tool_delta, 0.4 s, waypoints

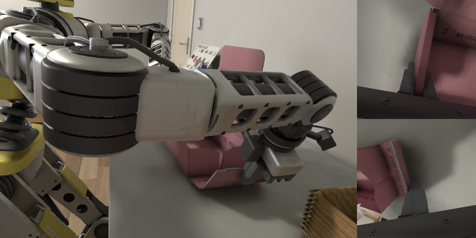R 155 254 465, -15 88 45, 27 48 -84, 0. L 53 293 815, 50 85 16, 31 0 -95, 9. Base. Camera 1098, 2 30 95, 100 -8 0

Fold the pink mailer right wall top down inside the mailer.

R505421477475506499501 L498499509501503500491 B500500500
